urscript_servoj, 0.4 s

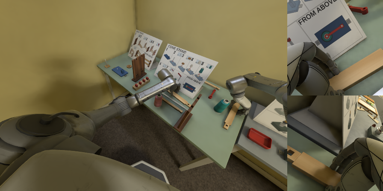R joints 80 36 -114 34 -90 80 -50, 744 -412 15, 11 -4 -99, -35 -94 0, 30, tips 15 28 134, 25 75 135, 7 75 134, -11 74 131. L joints 43 14 -35 82 33 -69 17, 726 18 16, -6 -10 -99, -86 51 0, 30, tips 15 -29 134, 24 -75 135, 7 -75 134, -11 -74 131. Torso joints 676. Base. Head 23 49. Camera 127 30 612, 61 26 -75, 39 -92 0
servoj([1.3986, 0.6338, -1.9833, 0.5877, -1.5727, 1.3914, -0.8730]) # right
rq_move(181) # right
set_thumb([0.015, 0.028, 0.134]) # right
set_index([0.025, 0.075, 0.135]) # right
set_middle([0.007, 0.075, 0.134]) # right
set_ring([-0.011, 0.074, 0.131]) # right
servoj([0.7446, 0.2451, -0.6052, 1.4244, 0.5782, -1.1959, 0.3003]) # left
rq_move(181) # left
set_thumb([0.015, -0.029, 0.134]) # left
set_index([0.024, -0.075, 0.135]) # left
set_middle([0.007, -0.075, 0.134]) # left
set_ring([-0.011, -0.074, 0.131]) # left
set_torso([0.676])
set_base([0.000, 0.000, 0.0000])
set_head([0.4054, 0.8474])

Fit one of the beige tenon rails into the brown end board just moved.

servoj([1.4805, 0.7668, -1.9730, 0.8213, -1.5765, 1.3781, -0.8418]) # right
rq_move(216) # right
set_thumb([0.017, 0.057, 0.124]) # right
set_index([0.024, 0.058, 0.130]) # right
set_middle([0.006, 0.067, 0.132]) # right
set_ring([-0.011, 0.069, 0.129]) # right
servoj([0.7273, 0.3094, -0.5563, 1.5795, 0.6804, -1.2566, 0.2506]) # left
rq_move(217) # left
set_thumb([0.018, -0.059, 0.122]) # left
set_index([0.023, -0.058, 0.130]) # left
set_middle([0.007, -0.067, 0.132]) # left
set_ring([-0.011, -0.069, 0.130]) # left
set_base([0.000, 0.000, 0.0004])
